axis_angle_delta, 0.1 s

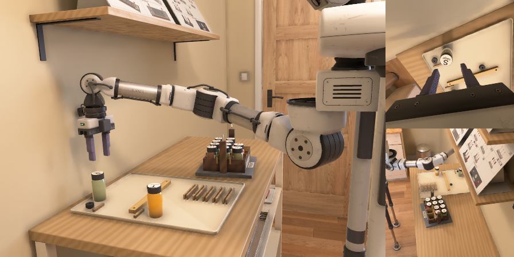R 878 -19 155, -1 1 -100, -15 -99 0, 52. Base. Camera 249 817 422, 34 -92 -19, -94 -34 -4

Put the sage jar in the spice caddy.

position: 0.9 0.8 -1.4; rotation: -0.04 -0.15 0.99 2.7
base: 0.0 0.0 0.0
